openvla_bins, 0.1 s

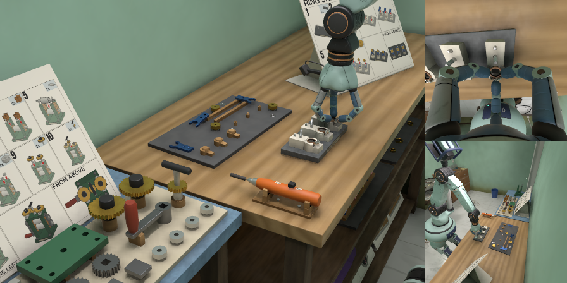R 304 -54 1282, 2 89 46, 91 -21 36, 21, tips 0 -20 133, 16 9 132, -16 9 132. Base. Camera 584, -2 -89 -46

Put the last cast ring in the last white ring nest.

128 129 129 128 128 128 11 128 128 128 128 128 128 128 128 128 128 128 128
